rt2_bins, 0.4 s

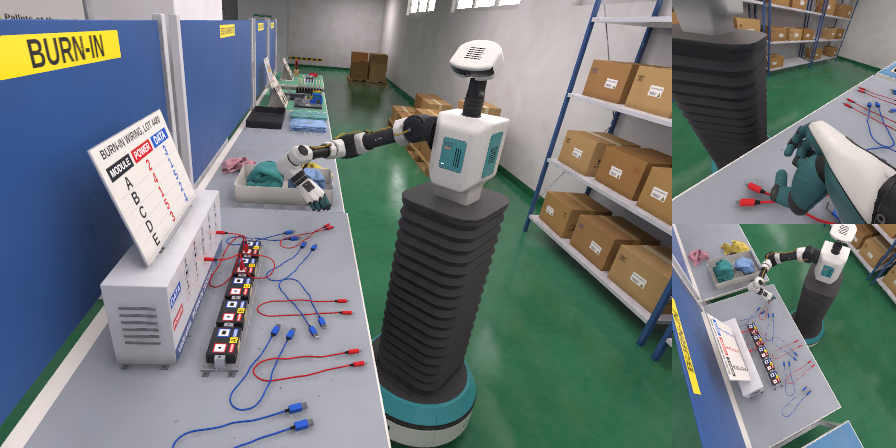R 273 -393 963, -48 11 -87, 21 98 0, 11, tips 17 29 106, 18 66 107, 6 43 75, -10 40 66, -22 39 60. Base. Camera 1333 607 1619, -67 -59 -44, -69 72 8

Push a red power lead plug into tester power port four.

0 128 128 128 128 128 128 225 128 128 128 128 128 128 128 128 128 128 128 128 128 128 128 109 114 132
